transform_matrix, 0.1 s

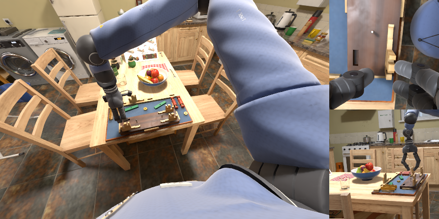R 564 114 169, -5 -1 -100, -100 -1 5, 26, tips 0 -25 177, 15 23 178, -15 23 178. Base. Camera 131 -22 671, 63 -16 -76, -25 -97 0
matrix: 0.010 -0.999 -0.052 0.564 -1.000 -0.010 -0.007 0.114 0.007 0.052 -0.999 0.169; gripper: 0.026; thumb: 0.000 -0.025 0.177; index: 0.015 0.023 0.178; middle: -0.015 0.023 0.178
base: 0.000 0.000 0.000

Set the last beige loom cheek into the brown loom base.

matrix: 0.009 -0.998 -0.056 0.613 -1.000 -0.009 -0.010 0.103 0.009 0.056 -0.998 0.176; index: 0.015 0.024 0.178; middle: -0.015 0.024 0.178
